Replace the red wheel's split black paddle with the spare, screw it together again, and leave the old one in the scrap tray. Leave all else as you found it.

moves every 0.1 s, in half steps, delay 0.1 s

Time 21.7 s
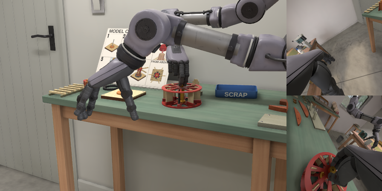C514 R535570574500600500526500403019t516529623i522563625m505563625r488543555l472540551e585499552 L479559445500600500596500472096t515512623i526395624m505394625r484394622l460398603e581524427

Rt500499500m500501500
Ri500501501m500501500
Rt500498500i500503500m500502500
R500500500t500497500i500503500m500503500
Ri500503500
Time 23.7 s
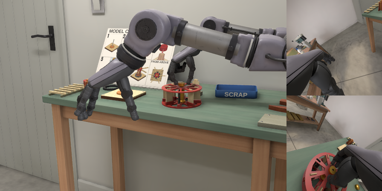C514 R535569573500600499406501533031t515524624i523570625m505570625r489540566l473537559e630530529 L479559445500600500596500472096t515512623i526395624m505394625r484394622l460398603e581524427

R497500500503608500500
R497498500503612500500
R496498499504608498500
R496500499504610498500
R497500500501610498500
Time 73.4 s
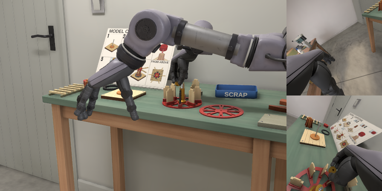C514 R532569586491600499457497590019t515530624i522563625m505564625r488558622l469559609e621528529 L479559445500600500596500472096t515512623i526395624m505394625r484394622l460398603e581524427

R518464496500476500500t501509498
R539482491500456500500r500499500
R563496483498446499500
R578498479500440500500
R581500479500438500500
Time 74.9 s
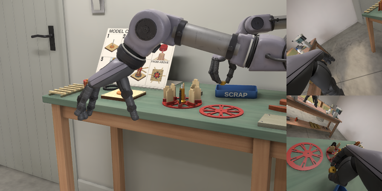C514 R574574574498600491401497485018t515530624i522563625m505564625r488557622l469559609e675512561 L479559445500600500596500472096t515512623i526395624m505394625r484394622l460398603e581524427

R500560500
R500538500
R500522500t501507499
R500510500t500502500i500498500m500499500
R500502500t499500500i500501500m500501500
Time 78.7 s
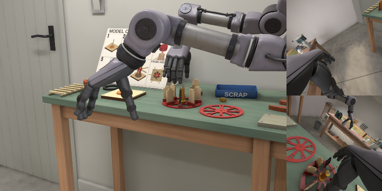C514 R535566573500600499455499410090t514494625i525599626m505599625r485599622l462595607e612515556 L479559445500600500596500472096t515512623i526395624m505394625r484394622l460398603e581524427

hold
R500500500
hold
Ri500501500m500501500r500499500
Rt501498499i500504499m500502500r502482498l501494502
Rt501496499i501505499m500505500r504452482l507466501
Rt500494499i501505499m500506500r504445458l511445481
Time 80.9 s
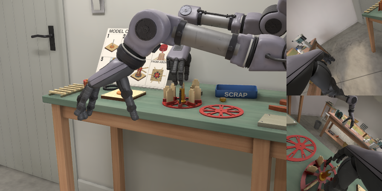C514 R535569573500600500455500411062t515507625i524583626m505585625r489540566l473537560e612516555 L479559445500600500596500472096t515512623i526395624m505394625r484394622l460398603e581524427

R500520500t500509500i499489500m500489500
R500520500t500509500i499494500m500489500
R500520500t500510500i499494500m500495500
R500520500t500510500i499494500m500495500
R500520500t500511500i499491500m500493500
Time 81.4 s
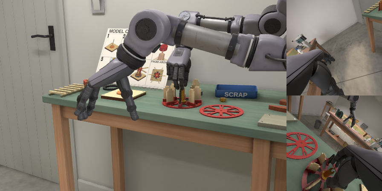C514 R535574573500600500455500410034t515521625i523570626m505570626r489540566l473537560e610516554 L479559445500600500596500472096t515512623i526395624m505394625r484394622l460398603e581524427

R500516500t500511500m500490500
Rt500505500i499493500m500494500
Rt500505499i500495499m500494499
Rt500504499m500498499l500500499
Rt501511497i500494498m500495498r500500498l500500498
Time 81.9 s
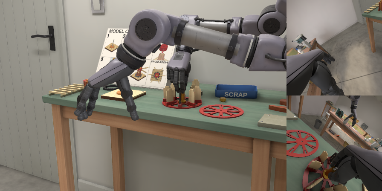C514 R535577573500600500455500410014t515532625i522561626m505561625r489540566l473538560e610516554 L479559445500600500596500472096t515512623i526395624m505394625r484394622l460398603e581524427

Rt502517494i499491497m500493496r500500497l500500497
Rt502517494m500492497
Rt502518494i499490497m500491497r500500497l500500497
Rr500500497
Rm500491496l500500498
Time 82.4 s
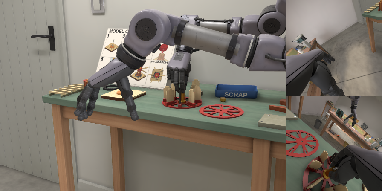C514 R535577573500600500455500410012t515534624i522560626m505560625r489541562l473538556e610516554 L479559445500600500596500472096t515512623i526395624m505394625r484394622l460398603e581524427

Ri499490496r500500497l500500498
R500500500500504500500
R500500500500512500500m500492497r500501497l500501498
R500498500500524500500
R500498500500536500500
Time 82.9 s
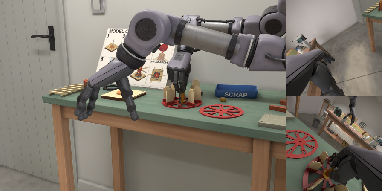C514 R535577573500600500447500415011t515533624i522559625m505560625r488541558l473538553e613517554 L479559445500600500596500472096t515512623i526395624m505394625r484394622l460398603e581524427

R498500499500546500500i499491497m500491496r500501498l500501498
R500500500500558500500
R500500500500572500500
R500500500500582500500t503519493i499490497r500501500l500501499
R500500497502590501500r500501500
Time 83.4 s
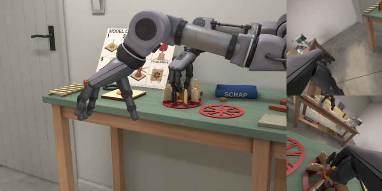C514 R535577573500600500409500459011t514533624i522559625m505560625r488542556l472539551e627524548 L479559445500600500596500472096t515512623i526395624m505394625r484394622l460398603e581524427

R500500497502596501500t504519493
R498500499500600500500i499491497
R497500500501600498500
R498500499503600500500t505518494i499492497m500491496
R498500499503600500500
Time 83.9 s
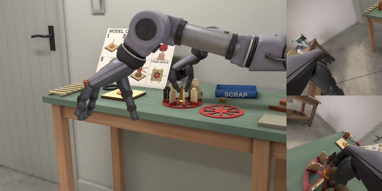C514 R535577573500600499412500547011t514533624i522559625m505560625r488543556l472540551e630530527 L479559445500600500596500472096t515512623i526395624m505394625r484394622l460398603e581524427

R498500499501600498500
R496500499501602498500
R497500498501600498500i499491497
R498500499501600498500t504519494
R499500502502594497500
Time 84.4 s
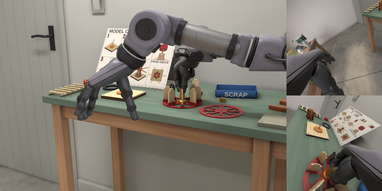C514 R535577573499600499485500599012t514533624i522559625m505560625r488543556l472540551e614527516 L479559445500600500596500472096t515512623i526395624m505394625r484394622l460398603e581524427

R499500502501584496500
R500500500500570497500
R501500498500554497500t506518494i499492497
R501500498500538497500
R500498500501524498500t506516494i499493497m500492496
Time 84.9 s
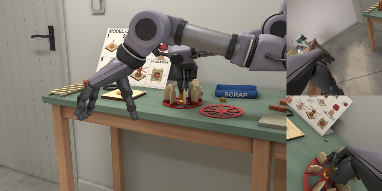C514 R535577573500600500543500590012t514533624i521559625m505560625r488543556l472540551e599520519 L479559445500600500596500472096t515512623i526395624m505394625r484394622l460398603e581524427

R500498500500512500500t503509497i500496498m500496498
Rt499501500i500499500m500499500
Rt497499500i500499500m500501500
Rt497499500i500499500m500501500
R500500500t498499500i500500499m500502500
Ri500501500
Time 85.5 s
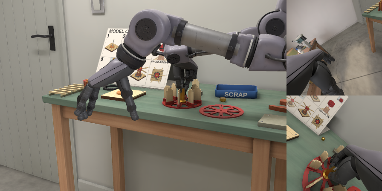C514 R535577573500600500548500588016t514531625i522561625m505562625r488543556l472540551e598519520 L479559445500600500596500472096t515512623i526395624m505394625r484394622l460398603e581524427

Rt500496500i500504500m500505500
Rt500493500i501509500m500507500r500498504l500498504
Rt501492500i501509500m500508500r500497506l500499504
Rr500497507l500499504
Rr500499506l500499505
Rr500500504
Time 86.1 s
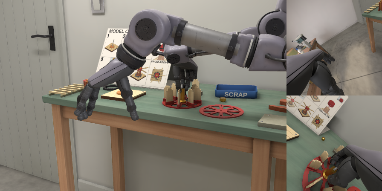C514 R535577573500600500548500588033t514523625i523571626m505571625r489540562l473539555e598519520 L479559445500600500596500472096t515512623i526395624m505394625r484394622l460398603e581524427

Rl500499504
Rr500500501
Rr500500501
R500500500500502500500
hold
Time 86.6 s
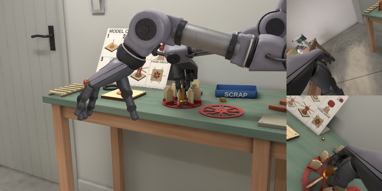C514 R535577573500600500548500588034t514522625i523571626m505571625r489540566l473537559e598519520 L479559445500600500596500472096t515512623i526395624m505394625r484394622l460398603e581524427

hold
R500484500
R500466500
R500458500
R502456497500496500500
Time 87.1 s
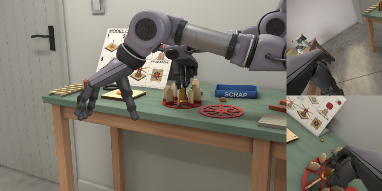C514 R535570573500600500548500588034t514522625i523571626m505571625r489540566l473537559e598519519 L479559445500600500596500472096t515512623i526395624m505394625r484394622l460398603e581524427

R506464492500476500500
R509472487500454500500
R513480482501442498500
R514482480501436498500
R514484480500434500500
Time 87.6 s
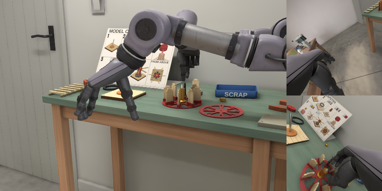C514 R537563569500600500508500600034t514522625i523571626m505571625r489540566l473537559e610525512 L479559445500600500596500472096t515512623i526395624m505394625r484394622l460398603e581524427

R514484480500434500500
R515482479500432500500
R515482479500432500500
R515482479500432500500
R514482480500434500500
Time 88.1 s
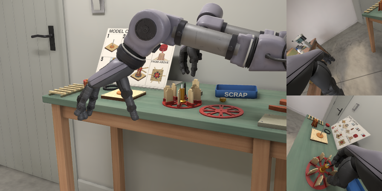C514 R541558564500600501448500585034t514522625i523571626m505571625r489540566l473537559e625529508 L479559445500600500596500472096t515512623i526395624m505394625r484394622l460398603e581524427

R514484480500434500500
R514484480498432499500
R514482480498432499500
R514482480499434502500
R514484480499438502500
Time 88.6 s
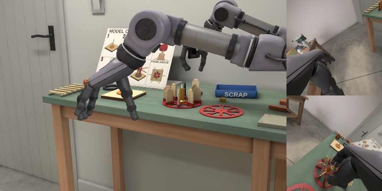C514 R545553558500600501408499538034t514522625i523571626m505571625r489540566l473537559e635531515 L479559445500600500596500472096t515512623i526395624m505394625r484394622l460398603e581524427

R512486484498448499500
R506492492498468499500
hold
hold
hold
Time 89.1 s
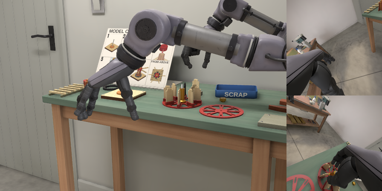C514 R546551556500600500401500513034t514522625i523571626m505571625r489540566l473537559e639531522 L479559445500600500596500472096t515512623i526395624m505394625r484394622l460398603e581524427

R500500500
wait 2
B500499496
B501496485
B503491469
B504486454
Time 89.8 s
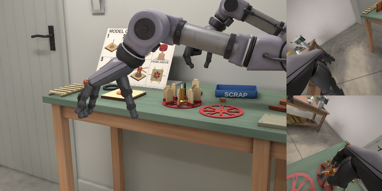C514 R551551561500600500402500518034t514522625i523571626m505571625r489540566l473537559e641531524 L479559454500600500595500468096t515512623i526395624m505394625r484394622l460398603e579524431

B504482442
B504480435
B504480432
B504480434
B504482440
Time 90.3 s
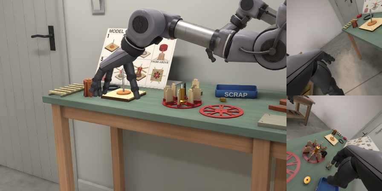C514 R579551590499600500409500541034t514522625i523571626m505571625r489540566l473537559e658531532 L483559503500600500584500446096t515512623i526395624m505394625r484394622l460398603e575524457

B504485450
B503489462
B501494478
hold
hold
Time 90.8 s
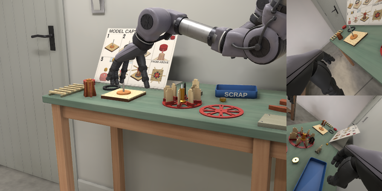C514 R596551602500600500415500552034t514522625i523571626m505571625r489540566l473537559e667531534 L490559527500600500577500436096t515512623i526395624m505394625r484394622l460398603e576524470

hold
hold
hold
R481502496495498504500t501504500i500497500m500497500 L503496502502508501500
R460506491488496506500t501506500i499494500m500495500 L510492510504518501500
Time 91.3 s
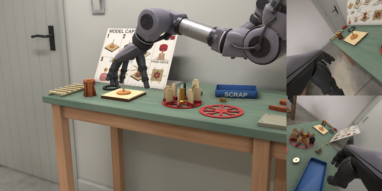C514 R594551601499600499414500551033t515523625i523571626m505571625r489540566l473537559e666531534 L490559527500600501575500434096t515512623i526395624m505394625r484394622l460398603e576524469

R433508487480492508500m500495500 L529492525509536501500
R412512482475488511500i500498500m500499500 L550494543513552502500
R402514479471488514500t500509498i500496499m500496499r500500499l500500499 L557498550516556502500
R397516476468488514500t500501500i500498500m500499500r500499500l500501500 L557500550516558502500
R391516477468488514500t500507498i500495499m500495499r500500499l500500499 L555500551516560502500
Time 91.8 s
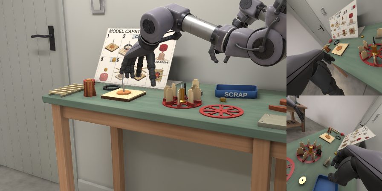C514 R571555595490596474409502542017t515532624i522564625m505565625r489540566l473538559e649528540 L503558538500599512540511409096t515512623i526395624m505394625r484394622l460398603e578525468

R393516478470488515500t500497500i500501500m500500501r500500501l500500501 L555500551517562500500
R393518478468488517500t500498500i500501500 L553500550517562500500
R397524479470488515500m500501500 L556500549517562500500
R418536484476492513500 L553500550517560500500
R446548489484494508500 L550504547516558502500
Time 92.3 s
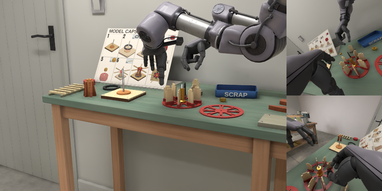C514 R543561588483584448405501532019t515530624i522564625m505564625r489540566l473538560e632520550 L517558552509597524485525404096t515512623i526395624m505394625r484394622l460398603e573522472

R473548493491498506500 L546512542516560502500
R490534500 L538522537516556502500
R498520499 L528536527510534500500
R500508500 L519548518503512500500
L511544508
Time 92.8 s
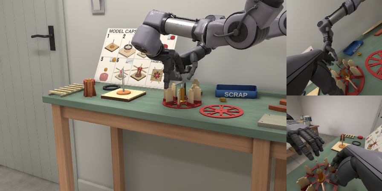C514 R539568587482581444405500531019t515530624i522564625m505564625r489540566l473538560e629517552 L527566561518594529450534420096t515512623i526395624m505394625r484394622l460398603e565515480

L503530502
R500500500 L500518500
hold
hold
L500500500
hold
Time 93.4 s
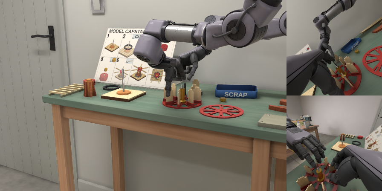C514 R539568587482581444405500531019t515530624i522564625m505564625r489540566l473538560e629518552 L527570561518594529450534420096t515512623i526395624m505394625r484394622l460398603e565515481

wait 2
R500508500 L500512500
R500518500 L501522498
R500522500 L500526497
R500520500 L498524499
R499520502 L498524499
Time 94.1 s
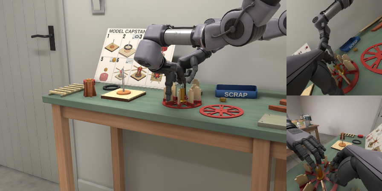C514 R539573587482581444405500531019t515530624i522564625m505564625r489540566l473538560e628517553 L528575561518594529451534420096t515512623i526395624m505394625r484394622l460398603e563514481

R500520500 L500522497501500498500
R500518500 L501520496
R500516500 L500516497
R500510500500498500500 L501512498
L501514498
